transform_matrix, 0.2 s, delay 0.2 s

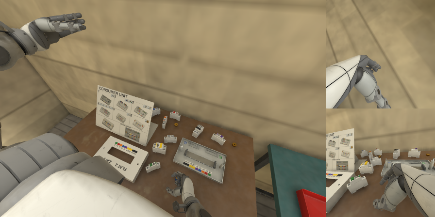R 287 109 68, -8 66 -75, 99 11 -2, 29, tips 13 19 134, 16 82 135, 6 47 80, -11 44 71. L 378 539 670, 84 -53 7, -54 -84 7, 104, tips 9 10 133, 25 -112 135, 6 -113 135, -11 -113 131. Base. Head 33 46. Camera 118 45 774, 58 38 -72, 55 -84 0
right matrix: -0.069 0.994 -0.083 0.287 0.742 0.107 0.662 0.109 0.667 -0.016 -0.745 0.068; gripper: 0.029; thumb: 0.013 0.019 0.134; index: 0.016 0.082 0.135; middle: 0.006 0.047 0.080; ring: -0.011 0.044 0.071
left matrix: -0.024 -0.536 0.844 0.378 0.099 -0.841 -0.531 0.539 0.995 0.071 0.073 0.670; gripper: 0.104; thumb: 0.009 0.010 0.133; index: 0.025 -0.112 0.135; middle: 0.006 -0.113 0.135; ring: -0.011 -0.113 0.131
base: 0.000 0.000 0.000
head: 0.578 0.805

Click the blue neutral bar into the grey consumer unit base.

right matrix: -0.069 0.994 -0.083 0.306 0.742 0.107 0.661 0.062 0.666 -0.016 -0.745 0.074; gripper: 0.030; thumb: 0.014 0.019 0.134; index: 0.016 0.083 0.135
left matrix: -0.024 -0.536 0.844 0.378 0.098 -0.841 -0.531 0.539 0.995 0.070 0.073 0.670
